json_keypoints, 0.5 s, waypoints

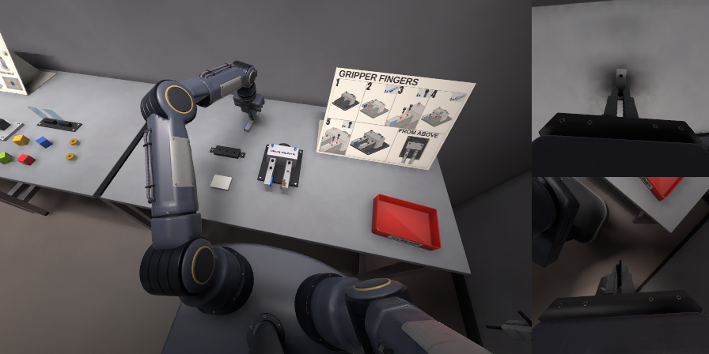R 97 -424 198, 0 -1 -100, 64 -77 0, 4. L 692 226 38, 24 -4 -97, -15 -99 0, 9. Base. Head 13 58. Camera 39 16 644, 51 12 -85, 23 -97 0
{"right": {"points": [97.5, -423.5, 318.0, 89.5, -414.9, 197.9, 105.1, -433.7, 198.0]}, "left": {"points": [663.6, 230.3, 154.4, 690.0, 211.6, 38.0, 694.3, 240.0, 37.9]}, "base": [0.0, 0.0, 0.000], "head": [0.229, 1.019]}

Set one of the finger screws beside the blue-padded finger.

{"right": {"points": [97.4, -423.6, 318.1, 90.8, -416.6, 198.0, 103.6, -432.0, 198.1]}, "left": {"points": [663.2, 230.7, 145.1, 690.3, 216.1, 28.6, 693.3, 236.3, 28.6]}, "base": [0.0, -0.1, 0.000]}
